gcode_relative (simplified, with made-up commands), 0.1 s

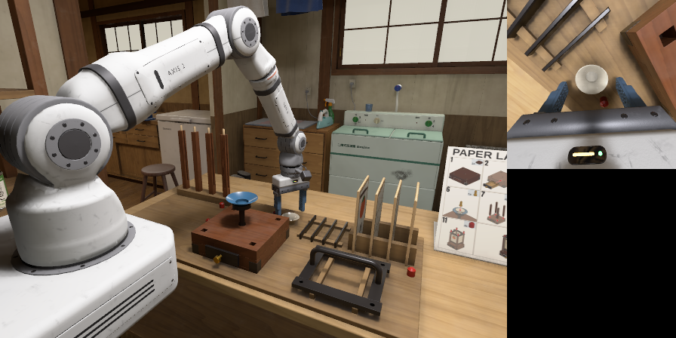R 670 -93 57, 1 0 -100, -84 54 0, 80. Base. Camera -166 -444 482, 83 48 -30, 50 -87 -2

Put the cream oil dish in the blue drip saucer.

G91 G1 X0.4 Y0.3 Z-1.8
